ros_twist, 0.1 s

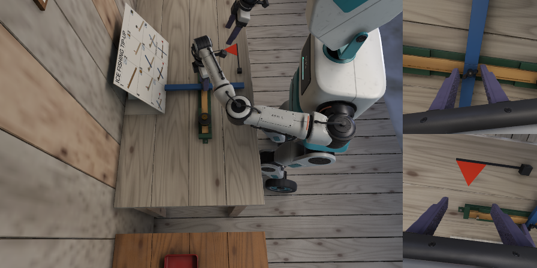R 438 -299 123, 34 5 -94, -15 99 0, 89. L 522 -54 48, 0 0 -100, -44 90 0, 44. Base. Camera 389 613 1074, 10 -37 -92, -99 -16 -4

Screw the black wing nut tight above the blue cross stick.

right_twist: {linear: {x: 0.000, y: 0.000, z: 0.000}, angular: {x: 0.00, y: 0.00, z: 0.00}}
right_gripper: {position: 0.089}
left_twist: {linear: {x: 0.000, y: 0.000, z: 0.000}, angular: {x: -0.03, y: 0.02, z: 2.03}}
left_gripper: {position: 0.044}
cmd_vel: {linear: {x: 0.000, y: 0.000}, angular: {z: 0.00}}
